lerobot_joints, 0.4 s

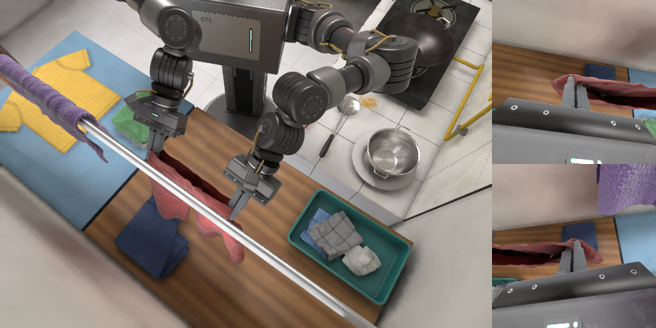R joints 144 -2 -120 95 -69 6 16, 612 -62 1107, 72 -17 -67, -25 -97 -3, 2. L joints 125 29 -103 85 -56 4 -53, 705 157 1107, 66 -33 -67, -44 -90 0, 2. Torso joints 577. Base. Camera 841 224 1751, -37 -9 -93, -22 98 -1
{"right_j1.pos": 144.1, "right_j2.pos": -2.4, "right_j3.pos": -119.9, "right_j4.pos": 94.6, "right_j5.pos": -69.1, "right_j6.pos": 5.6, "right_j7.pos": 16.5, "right_grip.pos": 2, "left_j1.pos": 124.6, "left_j2.pos": 29.2, "left_j3.pos": -102.7, "left_j4.pos": 85.3, "left_j5.pos": -56.0, "left_j6.pos": 3.6, "left_j7.pos": -52.9, "left_grip.pos": 2, "t1.pos": 577.2, "forward.pos": 0.0, "left.pos": 0.0, "turn_left.pos": 0.0}

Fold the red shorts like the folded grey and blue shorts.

{"right_j1.pos": 143.1, "right_j2.pos": -3.6, "right_j3.pos": -117.4, "right_j4.pos": 101.9, "right_j5.pos": -70.6, "right_j6.pos": 3.4, "right_j7.pos": 24.9, "right_grip.pos": 0, "left_j1.pos": 123.0, "left_j2.pos": 34.4, "left_j3.pos": -102.1, "left_j4.pos": 96.2, "left_j5.pos": -55.8, "left_j6.pos": -1.4, "left_j7.pos": -49.4, "left_grip.pos": 0, "t1.pos": 577.3, "forward.pos": 0.1, "left.pos": 0.0, "turn_left.pos": 0.0}
